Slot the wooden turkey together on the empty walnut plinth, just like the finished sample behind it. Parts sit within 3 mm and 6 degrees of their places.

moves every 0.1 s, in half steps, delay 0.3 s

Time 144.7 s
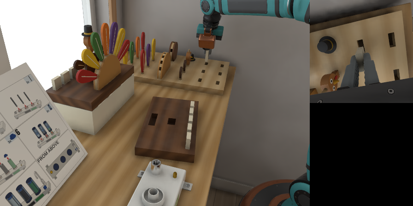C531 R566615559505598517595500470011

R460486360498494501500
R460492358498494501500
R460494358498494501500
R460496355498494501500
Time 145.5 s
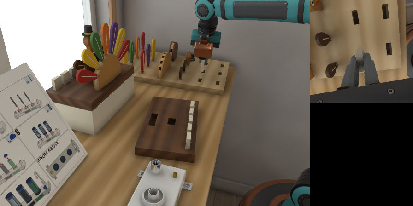C531 R554610518505598518597500475011

R460504357498494500500
R460506357498494500500
R459508359498494502500
R461510363498494502500
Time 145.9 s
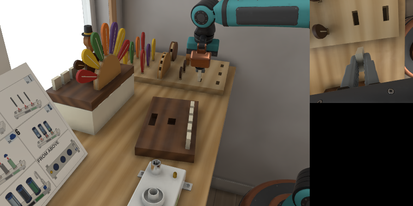C531 R548611495504598518598500478011

R468514380
R473516401
R482518434498498500500
R489518461
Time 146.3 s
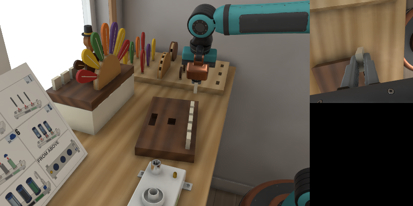C531 R541612474503598518598500482011

hold
hold
hold
R502500500
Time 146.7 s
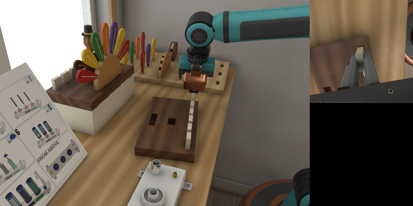C531 R538615463503598518598500483011

hold
hold
hold
hold
R502498502
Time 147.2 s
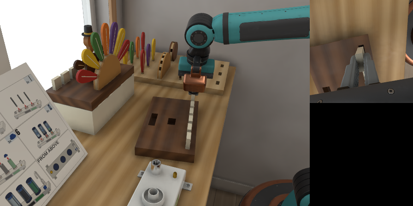C531 R538616463503598517598500483011

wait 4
R502502500
R502506500
R502510500
R502510500
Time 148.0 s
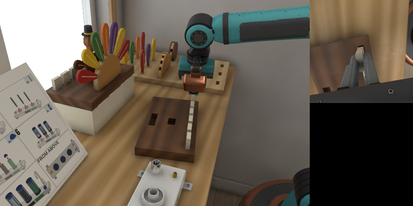C531 R538616463503598517598500483011

R502512500
R502512500
R502514500
R502514500
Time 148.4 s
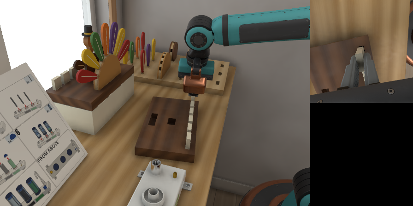C531 R538618463503598517598500483011

R502514498
R502512498
R502512500
R502512500
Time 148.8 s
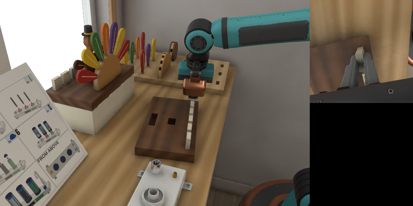C531 R538620463503598517598500483011

R502512500
R502512500
R502508500
hold
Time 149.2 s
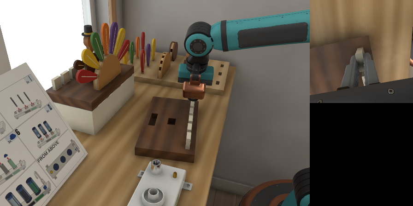C531 R538623463503598517598500483011

hold
hold
R502498500502500500513
hold
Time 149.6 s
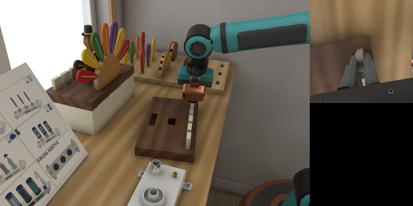C531 R538624463503598517598500483011

hold
hold
R502496500
R502486500
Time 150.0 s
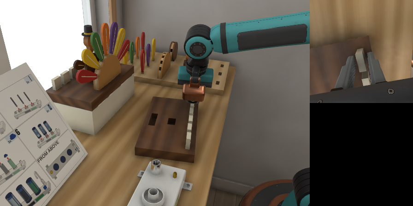C531 R538624463503598518598500483024

R502470500
R502450500
R499436506
R492430526498502500500
R485432551496502501512
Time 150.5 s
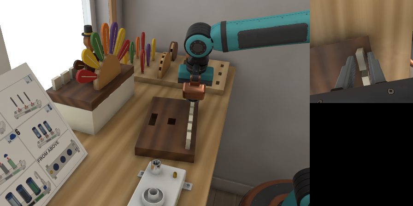C531 R538622463503598518598500483024

R475438586494504501500
R467446612492506503500
R463456629491508504500
R461466636491508504500
